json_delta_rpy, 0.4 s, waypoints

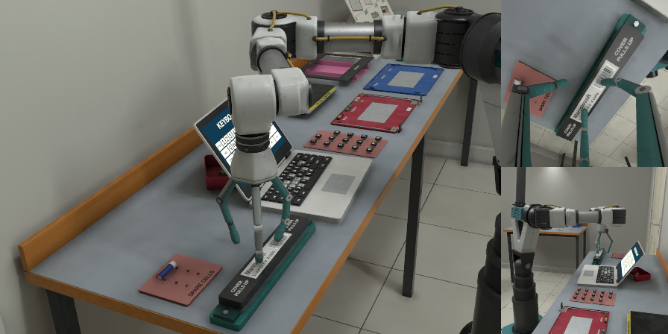R 585 -126 58, 0 0 -100, -59 81 0, 76, tips 0 -45 199, 39 22 200, -38 22 200. Base. Camera 1004 758 697, -38 -81 -44, -89 45 -5

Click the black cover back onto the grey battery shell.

{"arm": {"position": {"x": 0.9, "y": -1.3, "z": -20.6}, "rotation": {"roll": 0.1, "pitch": 0.1, "yaw": 0.1}, "thumb": {"thumb_x": 0.0, "thumb_y": -0.5, "thumb_z": 0.1}, "index": {"index_x": -0.4, "index_y": -0.1, "index_z": 0.0}, "middle": {"middle_x": -0.1, "middle_y": 0.5, "middle_z": -0.4}}, "base": {"forward": 0.4, "left": 0.0, "turn_left": 0.0}}
